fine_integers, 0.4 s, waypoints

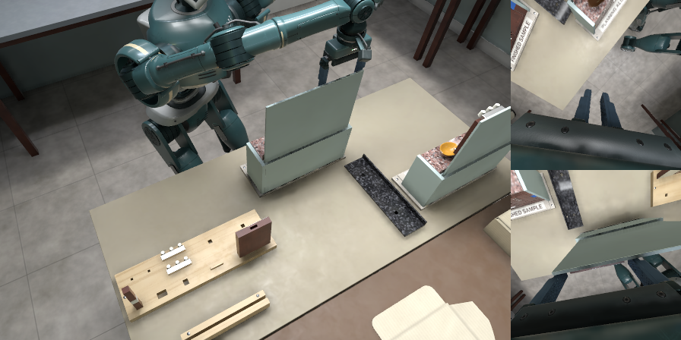R 477 97 372, 0 0 -100, -43 -90 0, 110. L 398 342 380, 0 -1 -100, -100 0 0, 18. Base. Camera 764 -686 1039, -35 48 -81, 81 59 0
47723,9656,37213,30639,-6914,28,11000,39784,34216,38038,22186,-22155,19,1808,0,0,0

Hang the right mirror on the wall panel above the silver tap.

47782,4269,42324,30637,-6915,41,11000,39771,34211,38053,22186,-22157,23,1808,0,-1,-2
